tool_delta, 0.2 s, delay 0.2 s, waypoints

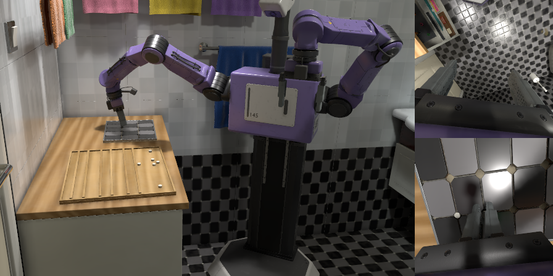R -372 559 1810, 24 97 6, 23 0 -97, 11. L 268 279 1121, 0 100 0, 92 0 -39, 94. Base. Camera 597, 1 33 95, 100 -3 0

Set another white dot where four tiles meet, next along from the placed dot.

R498500508500499500511 L499500500 B501500500
